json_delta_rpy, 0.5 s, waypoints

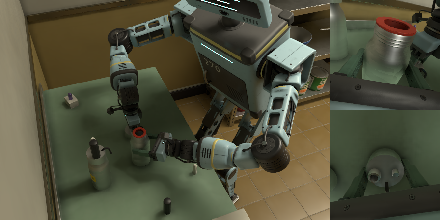R 480 -146 25, 0 0 -100, -34 -94 0, 66. L 536 -9 106, 50 -84 -21, -86 -51 0, 75. Base. Camera 988 685 1096, -46 -55 -70, -77 64 0

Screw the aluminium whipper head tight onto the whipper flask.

{"right": {"position": {"x": 1.1, "y": 1.5, "z": 31.0}, "rotation": {"roll": 0.0, "pitch": 0.0, "yaw": 2.0}, "grip": 0.50}, "left": {"position": {"x": -0.9, "y": 0.4, "z": -4.8}, "rotation": {"roll": 0.4, "pitch": 0.6, "yaw": -0.1}, "grip": 0.57}, "base": {"forward": -0.2, "left": 0.2, "turn_left": 0.0}}
